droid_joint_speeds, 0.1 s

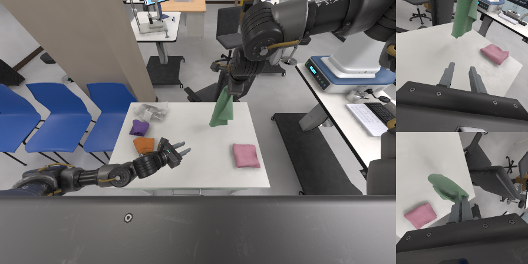R joints 114 19 -112 112 -71 -15 98, 583 -139 1159, 51 -1 -86, 86 -9 51, 3. L joints 28 43 -85 128 17 -41 34, 401 60 959, 60 -65 -47, -75 -67 -2, 34. Torso joints 860. Base. Camera 120 0 1542, 53 0 -85, 0 -100 0

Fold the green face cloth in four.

[0.33, -0.48, -0.28, 0.07, 0.16, 0.21, 0.35, 1.00, -0.28, -0.14, 0.08, 0.02, 0.43, -0.01, -0.45, 0.69, 0.005, 0.000, 0.000, 0.00]
